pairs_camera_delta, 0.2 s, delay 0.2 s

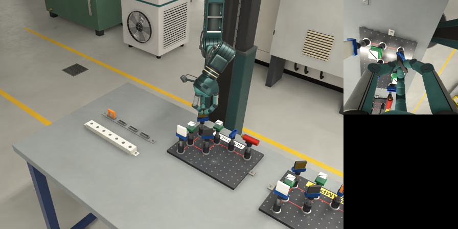R 125 -17 1353, -2 78 63, 81 -35 46, 8, tips 0 -12 151, 13 7 153, -9 5 152. Base. Camera 1768, 2 -81 -59

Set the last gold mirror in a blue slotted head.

position x=+0 y=+3 z=+3 rotation rx=+2.0 ry=+0.0 rz=+1.8 grip=-8 thumb thumb_x=+0 thumb_y=+2 thumb_z=-1 index index_x=-8 index_y=-5 index_z=-4 middle middle_x=+5 middle_y=-3 middle_z=-3
